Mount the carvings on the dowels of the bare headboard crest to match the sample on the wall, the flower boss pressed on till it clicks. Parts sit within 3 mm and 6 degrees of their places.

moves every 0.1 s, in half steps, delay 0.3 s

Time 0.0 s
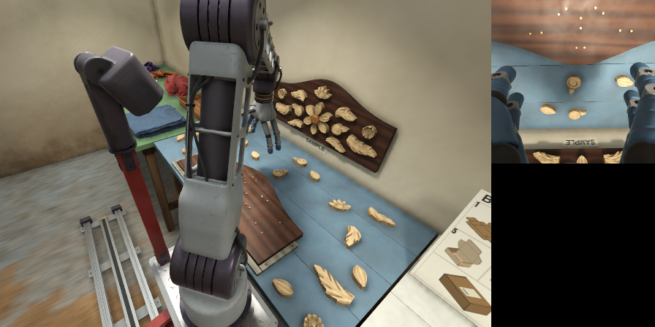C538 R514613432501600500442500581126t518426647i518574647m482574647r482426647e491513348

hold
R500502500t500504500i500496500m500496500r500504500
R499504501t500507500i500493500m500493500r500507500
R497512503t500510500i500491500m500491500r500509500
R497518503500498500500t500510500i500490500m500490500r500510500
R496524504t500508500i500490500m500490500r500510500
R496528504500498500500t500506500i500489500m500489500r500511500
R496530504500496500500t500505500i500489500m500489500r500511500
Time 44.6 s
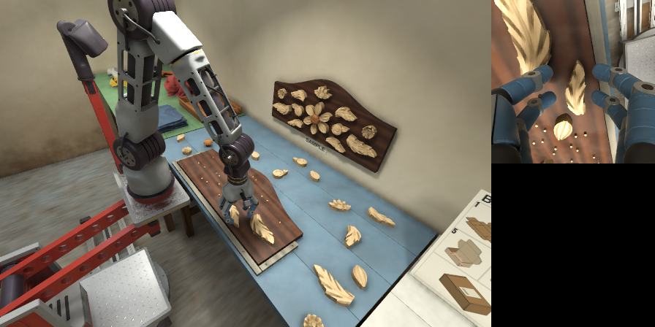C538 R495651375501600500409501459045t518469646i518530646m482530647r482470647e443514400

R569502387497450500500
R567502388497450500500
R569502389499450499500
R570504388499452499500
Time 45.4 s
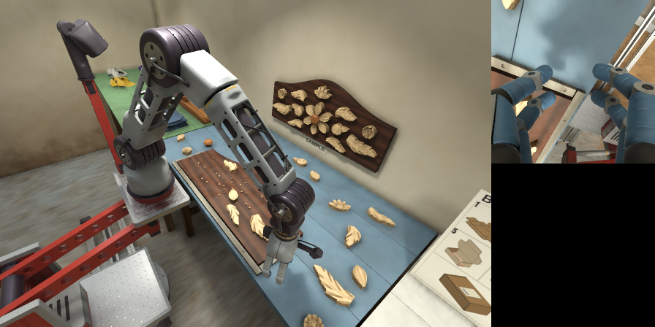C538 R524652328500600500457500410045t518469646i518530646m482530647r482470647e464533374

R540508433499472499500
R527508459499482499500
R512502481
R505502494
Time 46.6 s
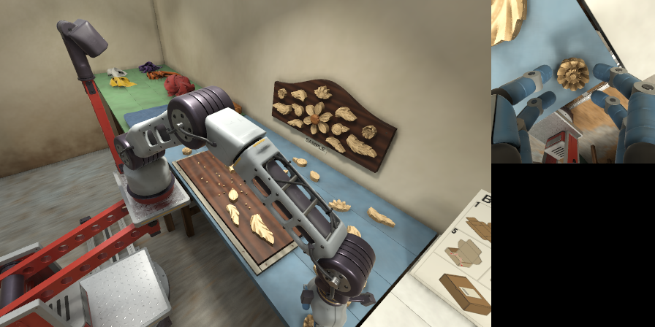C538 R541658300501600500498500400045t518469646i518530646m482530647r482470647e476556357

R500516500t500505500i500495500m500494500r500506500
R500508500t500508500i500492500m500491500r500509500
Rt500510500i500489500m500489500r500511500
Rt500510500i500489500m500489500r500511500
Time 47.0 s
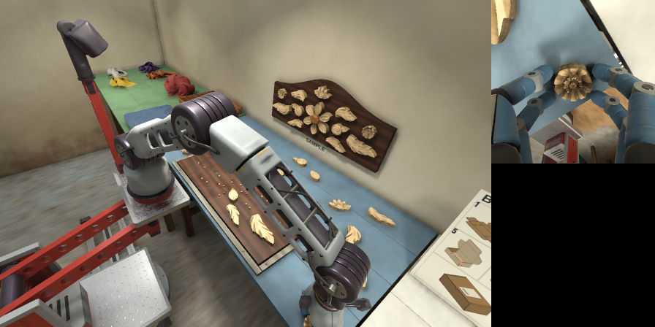C538 R541664300500600499498499400044t518470646i518530646m482529647r482470647e478559357

Rt500501500i500498500m500497499r500502499
Rt500504498i500493497m500493497r500507497
Rt500507497i500488495m500488495r500512495
Rt500509497i500487495m500486495r500514495
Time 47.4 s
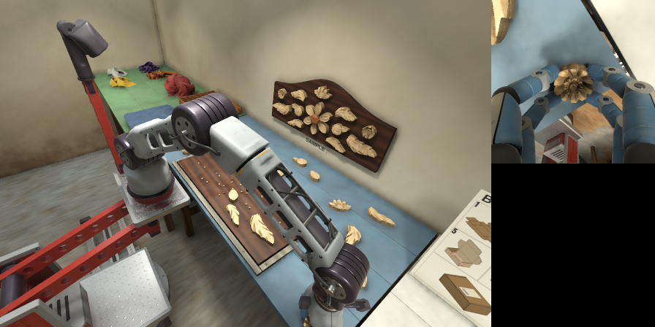C538 R541664300500600499498499400030t518477647i518524648m482522648r482478648e478559356

R499498501t500509497m500488496
R498488511
R496474529
R493456556r500512496
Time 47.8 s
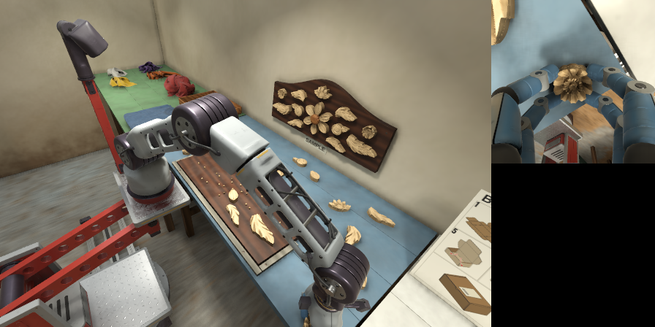C538 R541665300500600499498499400030t519477647i518523646m482521646r482479646e478559356

R489446580501498499500
R485448600
R484462613
R483480620
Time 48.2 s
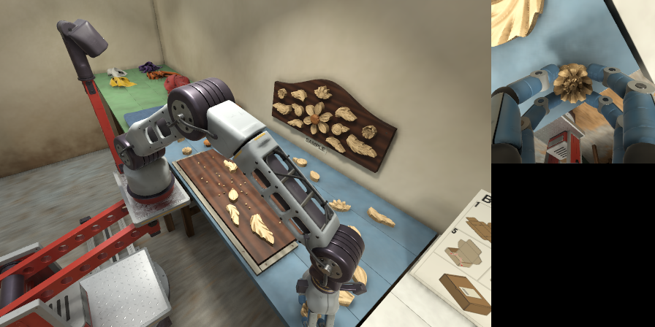C538 R540658309500600499498499400029t519477646i518523646m482521646r482479646e476552361

R481494618
R482498617500498500500
R482498617
R484500618
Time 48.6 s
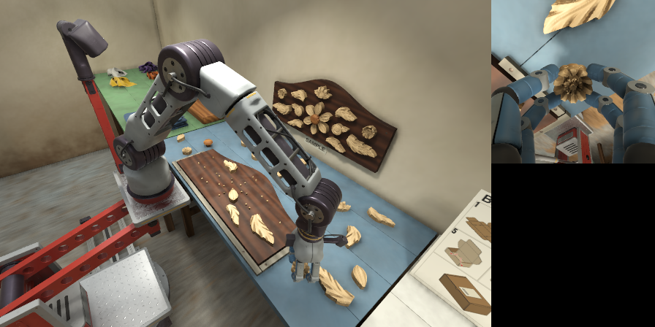C538 R536651333501600499499499400029t519477646i518523646m482521646r482479646e470537375

R484500615501500499500
R485500605
R486500590
R490510564
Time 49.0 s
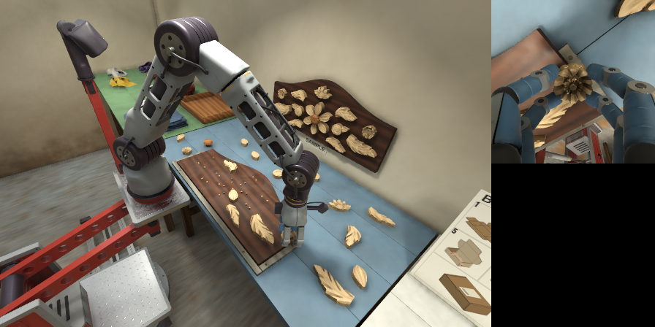C538 R532651358502600499500499400029t519477646i518523646m482521646r482479646e466529388

R495518538
R498524517
R499522504503498500500
R499514499
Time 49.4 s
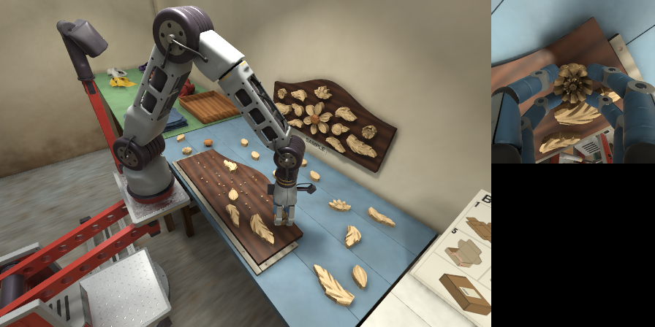C538 R529652375502600499500499400029t519477646i518523646m482521646r482479646e464524397

hold
hold
R500502500
R501504501
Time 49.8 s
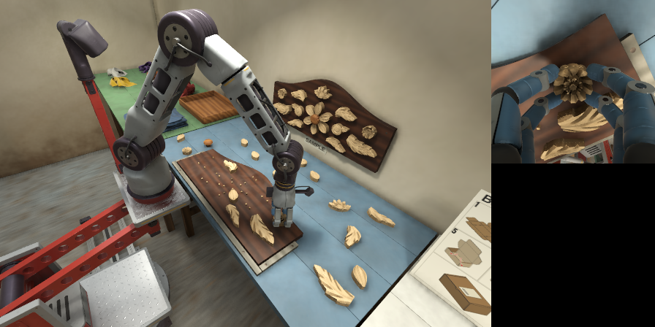C538 R529656376502600500500500400029t519477646i518523646m482521646r482479646e466526397

R501508501
R501508499499500501500
R501508499
R500508500
R500510500
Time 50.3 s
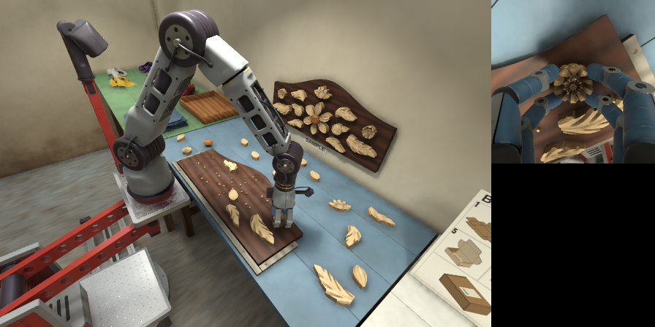C538 R529657377502600500500500400029t519477646i518523646m482521646r482479646e466526397

R500510500
R500508500
hold
hold
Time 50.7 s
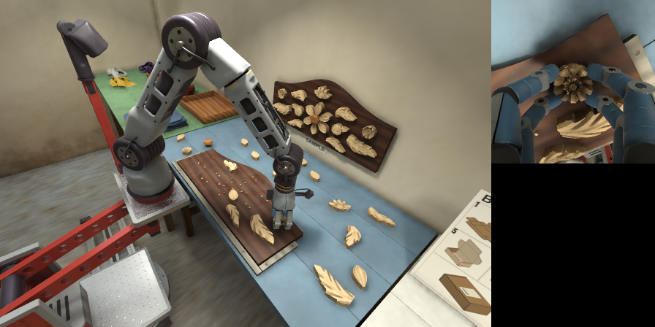C538 R529659376502600499500499400029t519477646i518523646m482521646r482479646e468527397

Rt499507498i501490498m501492498r501509498
Rt500502499i500497499m500497499r500503499
Rt500499500i500501500m500501500r500499500
hold
Rt500499500m500501500r500499500
Rt500499500i500501500
Rt500497500i500503500m500503500r500497500
Rt500493500i500507500m500508500r500492500
Rt500495500i500506500
Ri500503500m500505500r500495500
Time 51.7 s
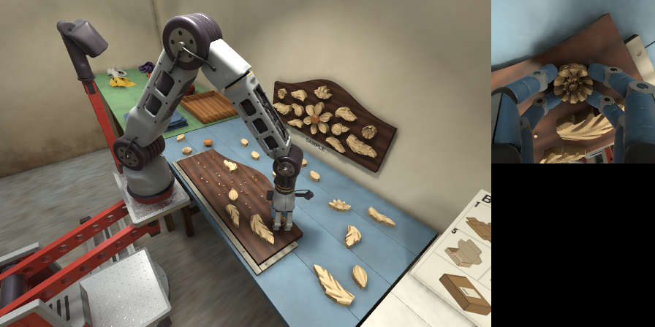C538 R529660376502600499500499400034t519475646i518525646m482523647r482477647e468527397

hold
hold
hold
R500498500
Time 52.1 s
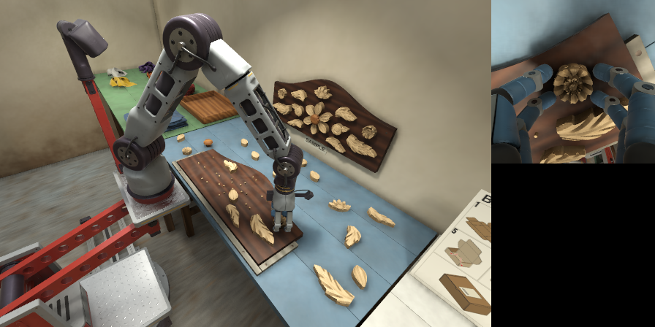C538 R529660376502600499500499400045t519469646i518531647m482531647r482469647e468528397

R500494500
R500486500
R501480499500498500500
R513476498500494500500
R528474496500486500500t499498500i500502500m500502500r500498500
R552474493500474500500t499496500i500503500m500504500r500497500
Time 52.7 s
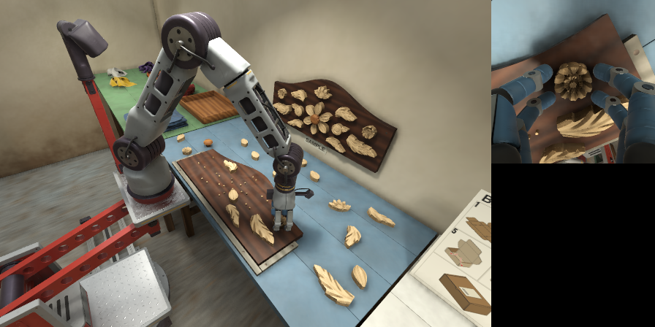C538 R529658376502600499501499400045t519469646i518531647m482531647r482469647e468527397

R576476488500462500500t500497500m500503500
R597486483500452500500
R610496481500448500500
R614502482499444501500
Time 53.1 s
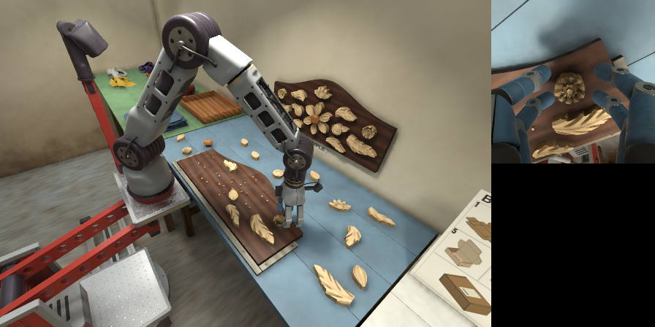C538 R538653375502600500515499401050t518467646i518533647m482533647r482467647e468527397

R614504482497444500500
R612508481499444499500
R612512481500444500500
R603512483500450500500
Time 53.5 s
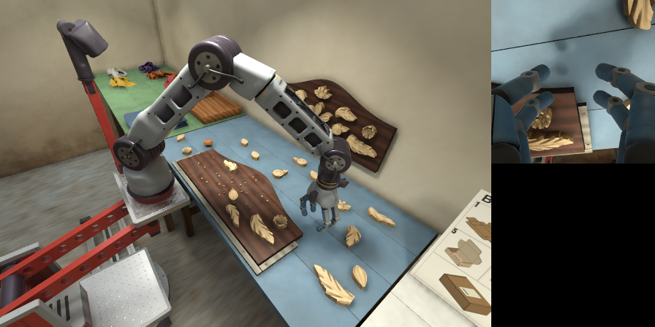C538 R561651372500600499552499415051t519466646i518534646m482534647r482467647e481538395

R589512486500458497500
R562506489500470497500
R538506494499482499500
R518502498499492499500
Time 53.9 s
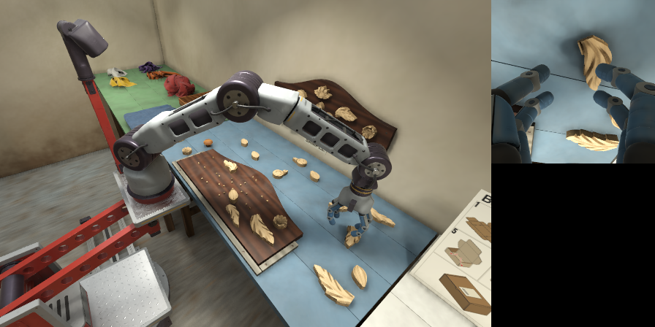C538 R583653368500600499580500440051t519466646i518534646m482534647r482467647e496558392

hold
hold
hold
R499510499
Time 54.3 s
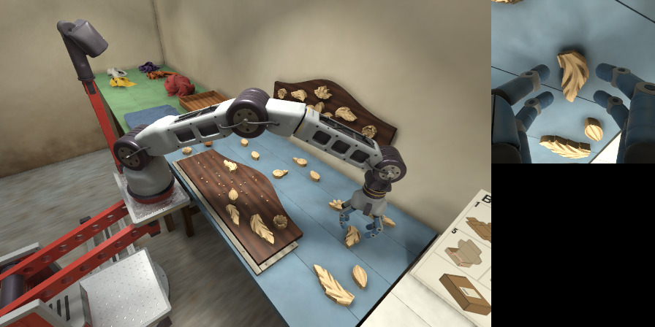C538 R590655367501600499587499451051t519466646i518534646m482534647r482467647e502569392

R499520499
R500530500
R500534500503500500500
R500534500
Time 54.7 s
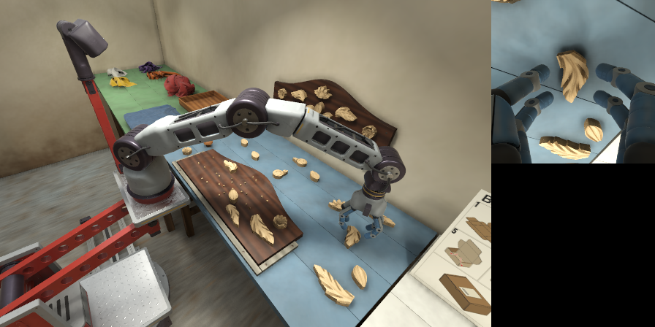C538 R590656367501600499587499450051t519466646i518534646m482534647r482467647e502569391

R501526499500500500500t500501500i500498500m500498500r500502500
R500516500t500505500i500495500m500495500r500505500
R500510500t500508500i500492500m500491500r500508500
Rt500510500i500490500m500489500r500511500
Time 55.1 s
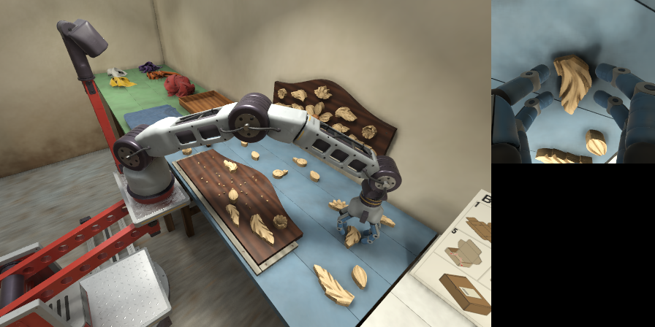C538 R590663367501600500587499450051t519466646i518534646m482534647r482467647e503572391

Rt500511500i500489500m500489500r500512500
Rt500502499i500497499m500498499r500502499
Rt500504498i500492497m500492497r500507497
Rt500508496i500486495m500487495r500512495
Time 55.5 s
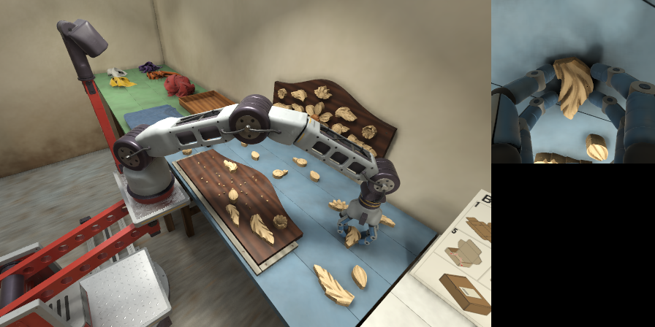C538 R590664367501600500587499450039t519473647i518528647m482527647r482473647e503573391

Rt500510497i500486496m500486496r500514496
R499498501500498500500
R488488508500494500500
R474474514500488500500
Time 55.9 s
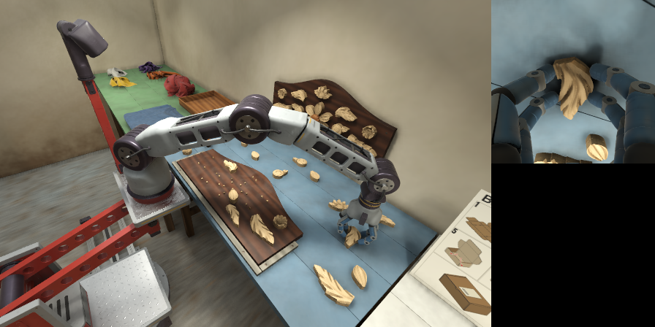C538 R590664367501600500587499450038t519473646i518527646m482526646r482474646e503573391

R449456526500476500500
R425444540500464500500
R405446551500454500500
R394462557500450500500
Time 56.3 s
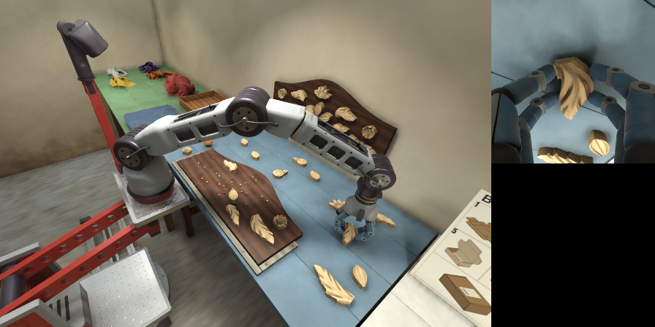C538 R586661369501600500590499456037t519473646i518527646m482526646r482474646e501568392

R388480560500448500500
R387492562501446501500
R387500559500446503500
R387500559499448501500
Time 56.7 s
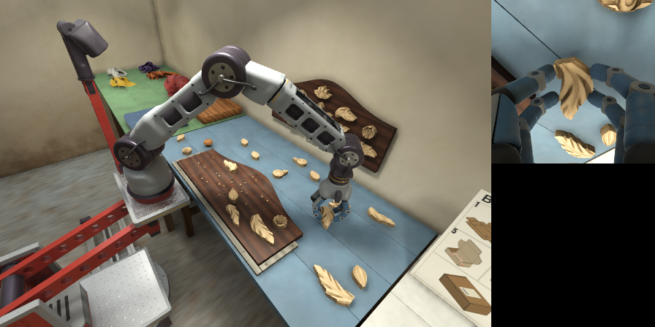C538 R566651380502600499599498489037t519473646i518527646m482526646r482474646e487544398

R388500560499448501500
R389498559501448501500
R399500554501452501500
R414500546501460501500
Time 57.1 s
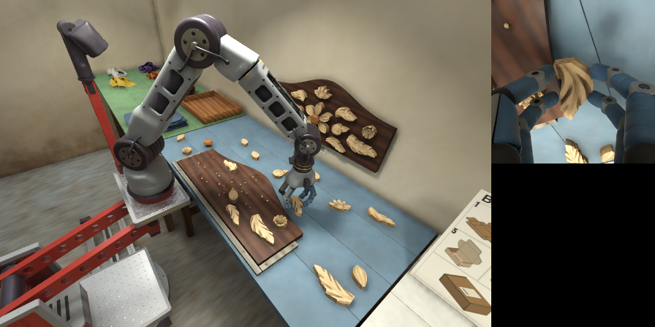C538 R541651392502600499596498529037t519473646i518527646m482526646r482474646e472529405

R441510532500472503500
R464518519499482501500
R483524509
R494522503501498501500
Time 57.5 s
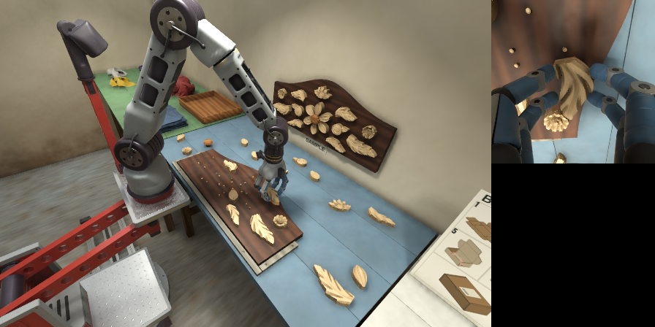C538 R521651403502600500581498558037t519473646i518527646m482526646r482474646e458519410

R500516500
hold
hold
hold
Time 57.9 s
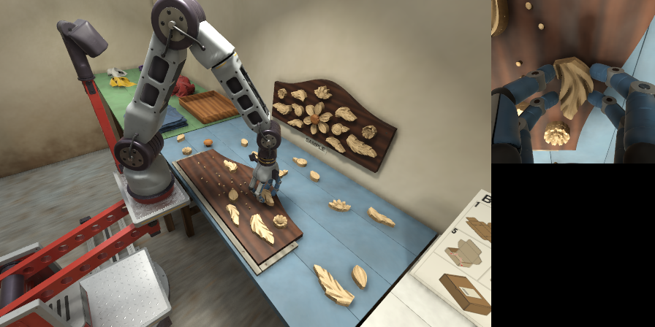C538 R518656405501600500578499563037t519473646i518527646m482526646r482474646e458519411

R500502500
R500506500
R500508500
R500508500
R500508500
R500510500
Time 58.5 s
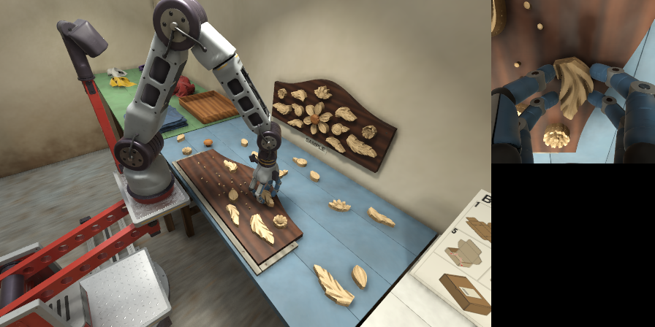C538 R518657405501600500578499563037t519473646i518527646m482526646r482474646e460520411

R500510500
R500508500
R500504500
hold
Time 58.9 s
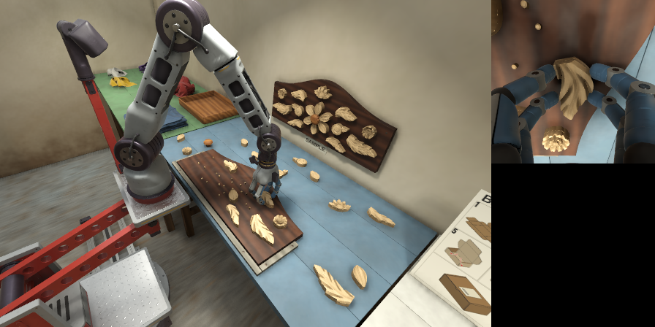C538 R518659405501600500578499563037t519474646i518527646m482526646r482474646e461521411

hold
Rt500504499i500493499m500494499r500507499
Rt500501500i500499500m500499500r500501500
Rt500499500i500501500m500501500r500499500
hold
Rt500499500i500501500m500501500r500499500
Rt500499500r500499500
Rt500497500i500503500m500503500r500497500
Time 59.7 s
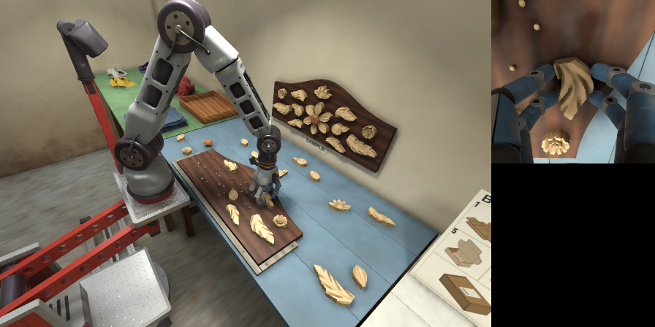C538 R518660405501600500578499563041t519472646i518529647m482528647r482472647e462521411

hold
Ri500502500m500503500
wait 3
R500494500
R500482500
R504470504t500501500i500499500m500499500
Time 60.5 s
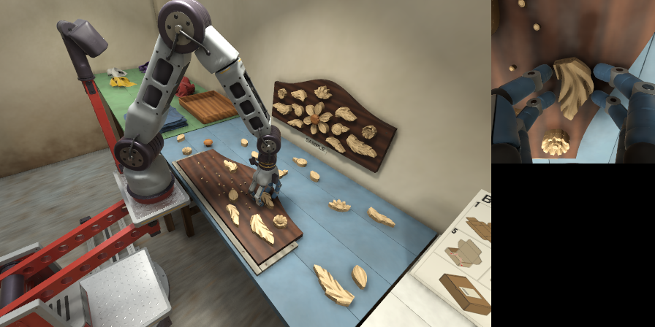C538 R518660405501600500578499563046t519469646i518531647m482531647r482469647e462521411

R512460508500502500500
R530464517500506500500
R555478529500512500500
R581494545500516500500
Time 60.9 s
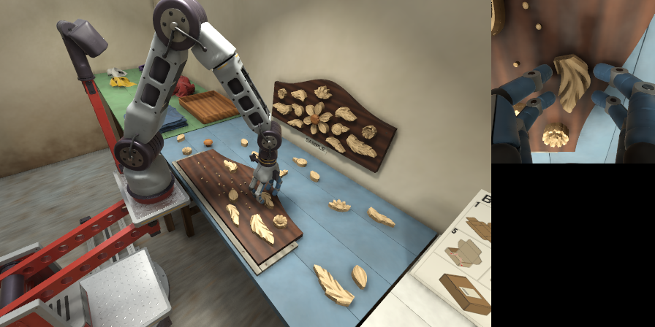C538 R519655405501600500578499563046t519469646i518531647m482531647r482469647e459520411

R602498555500522500500
R613502563500524500500
R616504566500524500500
R616506566501524499500
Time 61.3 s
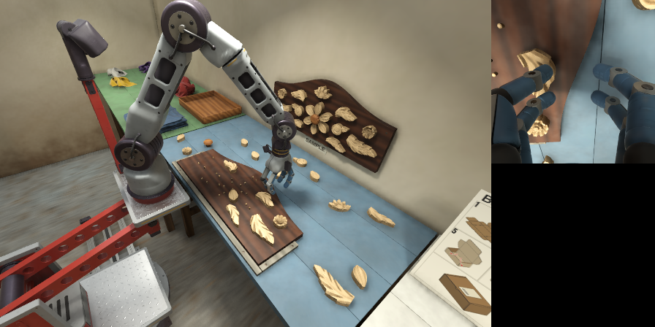C538 R532651413501600500584499555045t519470646i518531647m482530647r482469647e462521414

R616510563501524499500
R610512560500524500500
R599512555500520500500
R575510542501516499500
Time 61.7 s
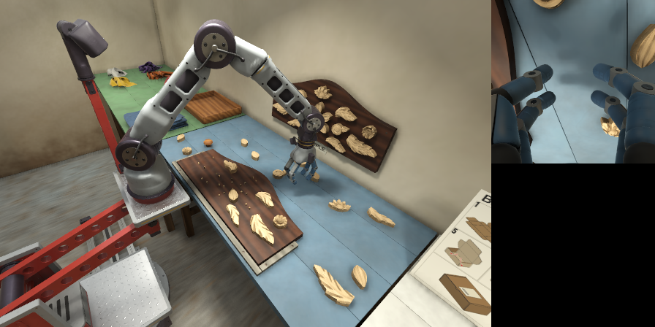C538 R557652427501600500592499538045t519470646i518531647m482530647r482469647e478533421

R549508529500510497500
R528504514500506497500
hold
hold
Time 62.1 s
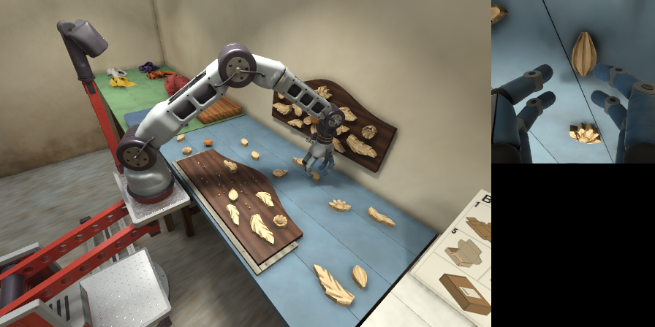C538 R575654437500600500597500525045t519470646i518531647m482530647r482469647e491547427

hold
R500500500
R500506500
R500514500
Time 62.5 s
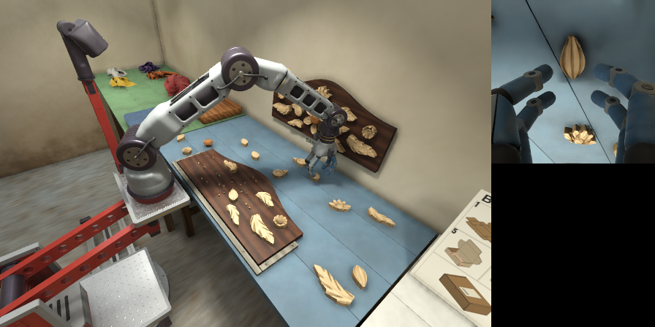C538 R578654439501600499597499524045t519470646i518531647m482530647r482469647e493550428

R500524500
R500532500
R500534500
R500530500
R500520500t500503500i500496500m500496500r500503500
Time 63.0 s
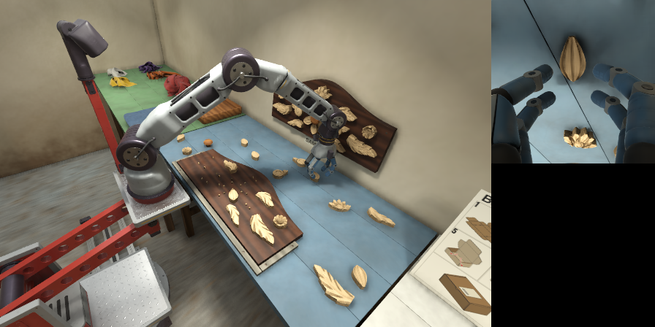C538 R578657439501600500597499524045t519470646i518531647m482530647r482469647e494551428

R500510500t500507500i500493500m500493500r500507500
R500504500t500509500i500490500m500490500r500510500
Rt500511500i500489500m500489500r500511500
Rt500501499i500497499m500498499r500502499
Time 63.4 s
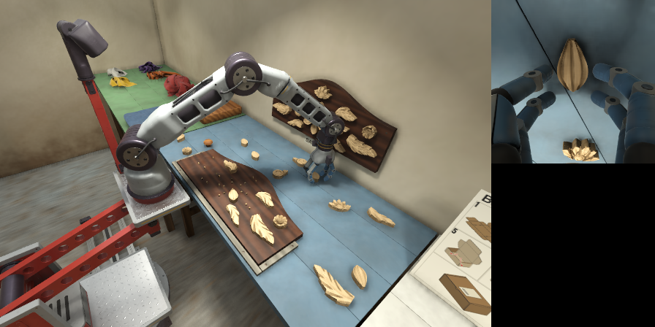C538 R578663439501600500597499524043t519470646i518530647m482530647r482469647e496554428

Rt500504498i500493497m500496498r500504498
R500502500t500507497i500487495m500493496r500507497
Rt500509497m500491497r500508497
Rt500511497i500486496m500492498r500508498
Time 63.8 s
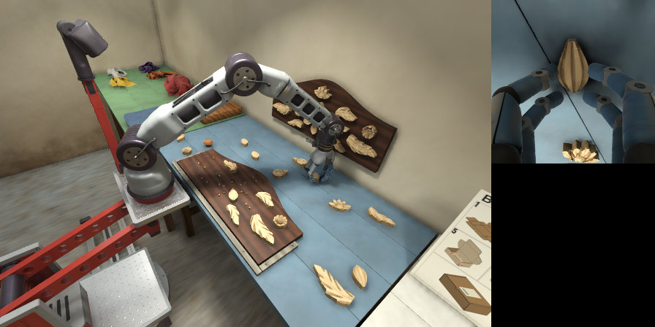C538 R578664439501600500597499524032t519477647i518524648m482519647r482480646e496554428

R493494499500498500500
R481482494500494500500
R460466485500486500500
R435448476500478500500
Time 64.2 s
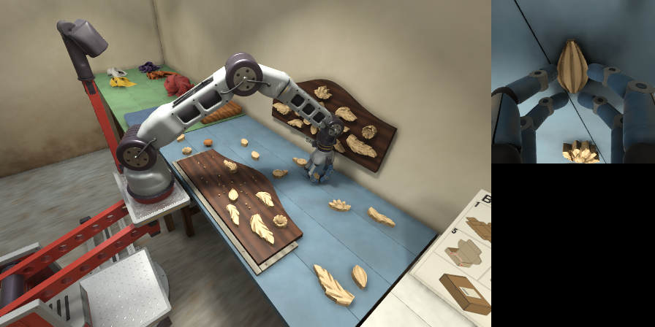C538 R578664439501600500597499524030t519477646i518523646m482512643r482487643e496554428

R409446469500470500500
R394456462500464500500
R385474460500460503500
R382488460500460503500
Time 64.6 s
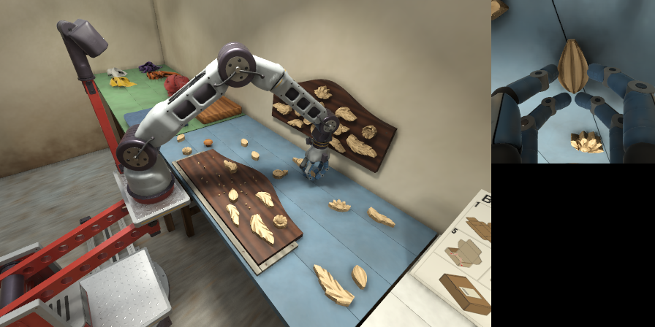C538 R569657436501600500594499533030t519477646i518523646m482509643r482490643e489545426

R381498459499462501500
R381498459499462501500
R384500458499460501500
R384500458499460501500
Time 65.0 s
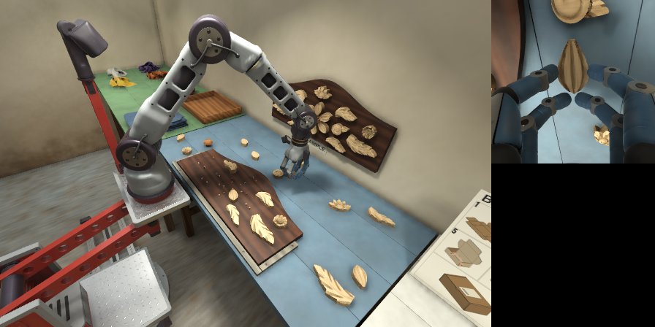C538 R546651427501600500581499558030t519477646i518523646m482509643r482490643e472528422

R389500461499462501500
R401498466500468503500
R424504474500474503500
R450512484499482501500
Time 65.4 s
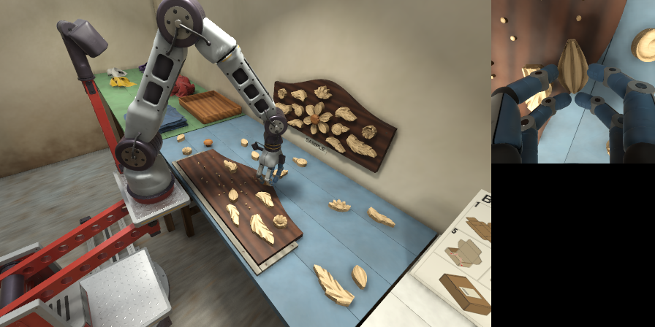C538 R520651418502600500561499579030t519477646i518523646m482509643r482490643e457518417

R473520491
R488522495499498501500
R499518499
R500510500
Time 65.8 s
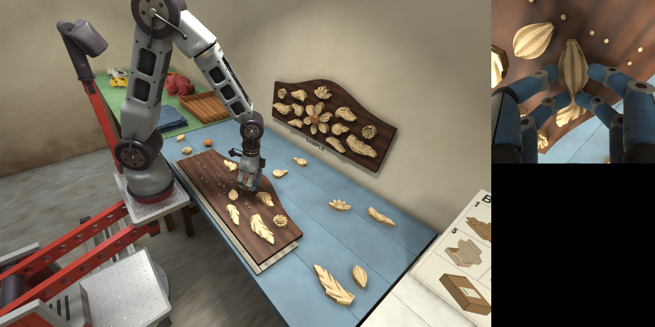C538 R504652412501600500544500590030t519477646i518523646m482509643r482490643e447514415

hold
hold
hold
hold
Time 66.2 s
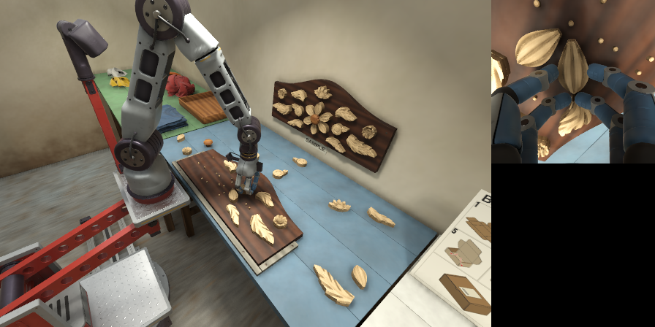C538 R502656412501600499543501590030t519477646i518523646m482509643r482490643e449515415

R500504500501500501500
R500506500
R500508500
R500508500
R500510500
R500510500
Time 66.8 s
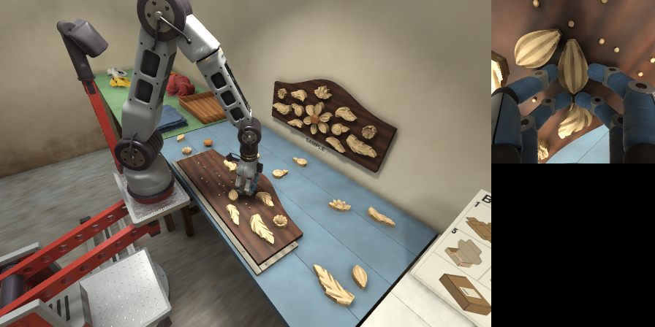C538 R502657411500600500543500590030t519477646i518523646m482509643r482490643e450515414

R500510500
hold
R500502500
hold
